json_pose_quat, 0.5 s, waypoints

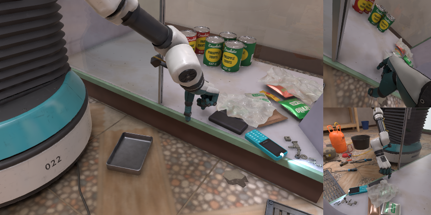R 364 -497 160, 0 -1 -100, 100 -8 0, 44, tips 15 6 125, 15 87 126, 6 44 74, -10 40 66, -22 39 59. Camera -245 -794 630, 68 47 -57, 58 -81 2
{"arm": {"position": [0.364, -0.497, 0.160], "rotation": [0.004, 0.736, 0.677, -0.002], "gripper": 0.044, "thumb": [0.015, 0.006, 0.125], "index": [0.015, 0.087, 0.126], "middle": [0.006, 0.044, 0.074], "ring": [-0.010, 0.040, 0.066], "little": [-0.022, 0.039, 0.059]}}

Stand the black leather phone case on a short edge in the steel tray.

{"arm": {"position": [0.400, -0.508, 0.152], "rotation": [0.031, 0.734, 0.677, -0.032], "index": [0.015, 0.088, 0.126], "little": [-0.021, 0.039, 0.059]}}
